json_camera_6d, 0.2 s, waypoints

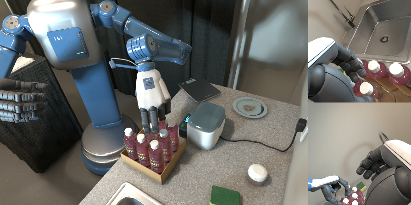R -373 -34 656, 91 -4 41, 39 42 -82, 84, tips 21 14 177, 30 119 178, 6 119 178, -18 120 173, -39 123 155. L -16 75 751, 10 76 64, -19 -62 76, 44, tips 21 -34 177, 34 -99 178, 9 -99 178, -14 -57 94, -30 -55 85. Camera 749, -10 -76 -64
{"right": {"position": [-0.373, -0.034, 0.656], "rotation": [0.133, -0.908, -0.397, 0.387, 0.416, -0.823], "gripper": 0.084, "thumb": [0.021, 0.014, 0.177], "index": [0.030, 0.119, 0.178], "middle": [0.006, 0.119, 0.178], "ring": [-0.018, 0.120, 0.173], "little": [-0.039, 0.123, 0.155]}, "left": {"position": [-0.016, 0.075, 0.751], "rotation": [-0.977, 0.196, -0.085, -0.190, -0.616, 0.764], "gripper": 0.044, "thumb": [0.021, -0.034, 0.177], "index": [0.034, -0.099, 0.178], "middle": [0.009, -0.099, 0.178], "ring": [-0.014, -0.057, 0.094], "little": [-0.030, -0.055, 0.085]}}

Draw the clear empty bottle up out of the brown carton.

{"right": {"position": [-0.374, -0.033, 0.656], "rotation": [0.132, -0.909, -0.396, 0.387, 0.415, -0.823], "gripper": 0.084, "thumb": [0.022, 0.014, 0.177], "index": [0.030, 0.119, 0.178], "middle": [0.006, 0.119, 0.178], "ring": [-0.018, 0.120, 0.173], "little": [-0.039, 0.123, 0.155]}, "left": {"position": [-0.015, 0.088, 0.762], "rotation": [-0.977, 0.195, -0.085, -0.190, -0.618, 0.763], "gripper": 0.045, "thumb": [0.022, -0.034, 0.177], "index": [0.034, -0.099, 0.178], "middle": [0.009, -0.100, 0.178], "ring": [-0.014, -0.057, 0.094], "little": [-0.030, -0.055, 0.085]}}
